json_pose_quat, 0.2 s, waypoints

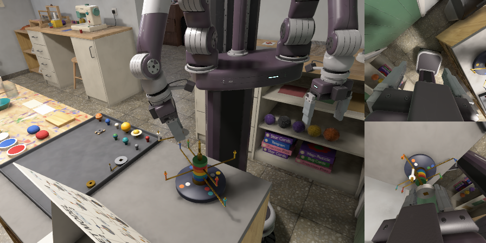R 363 -324 209, 0 32 -95, -100 1 0, 47. L 396 119 218, 0 0 -100, 0 -100 0, 94. Base. Camera 990 -377 621, -85 9 -51, 14 99 -6
{"right": {"position": [0.363, -0.324, 0.209], "rotation": [0.115, -0.693, 0.702, 0.115], "gripper": 0.047}, "left": {"position": [0.396, 0.119, 0.218], "rotation": [0.001, -1.000, 0.000, 0.001], "gripper": 0.094}, "base": [0.000, 0.000, 0.000]}

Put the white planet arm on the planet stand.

{"right": {"position": [0.370, -0.308, 0.210], "rotation": [0.111, -0.729, 0.664, 0.122], "gripper": 0.037}, "left": {"rotation": [0.000, -1.000, 0.000, 0.001]}}
